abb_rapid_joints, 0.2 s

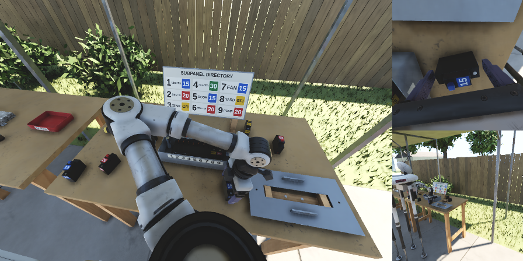R joints -50 102 95 145 84 88 -19, 493 -66 44, -5 19 -98, -97 -25 0, 96. Torso joints 640. Base. Head 10 46. Camera 249 14 583, 69 12 -72, 18 -98 0
MoveAbsJ [-49.5,101.7,95.2,144.6,83.6,88.0,-18.5], vmax, fine, tool0;
g_MoveTo 96.2;
Set_torso [639.7];
Set_base [0.0,0.0,0.0];
Set_head [10.3,45.8];

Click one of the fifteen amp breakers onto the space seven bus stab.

g_MoveTo 56.2;
Set_base [0.0,-0.1,0.0];
